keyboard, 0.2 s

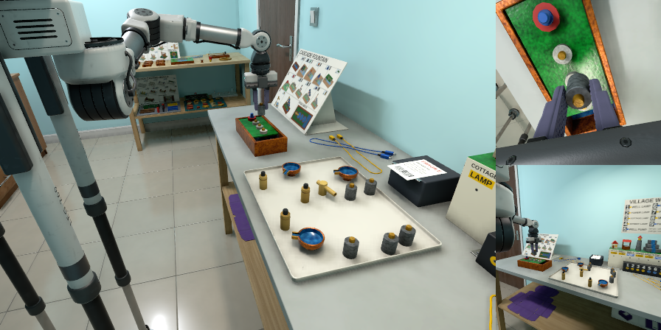R 37 331 1047, 0 100 0, 99 0 16, 26. Base. Camera 1262, -2 48 88, 100 4 0

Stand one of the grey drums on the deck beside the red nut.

> a14 f10 w18 q5 x11
